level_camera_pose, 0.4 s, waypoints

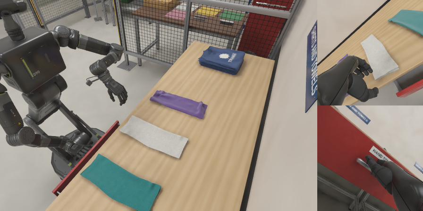R -443 1122 620, 69 62 -37, 54 -79 -30, 0, tips 65 95 80, 24 81 106, 5 84 111, -13 79 106, -33 98 106. L -248 799 805, 0 100 0, -87 0 49, 42, tips 15 -18 124, 21 -75 125, 4 -76 125, -12 -76 122, -28 -78 109. Base. Camera 1761, 0 72 69, 100 0 0
R389780405569562463554421470000t500500500i500500500m500500500r500500500l500500500 L438700451500600500413500549042t500500500i500500500m500500500r500500500l500500500 B500500500

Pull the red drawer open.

R386781406570562463554421470000t500501499l504504498 L438700451499600500413500549042r500501501l500501500
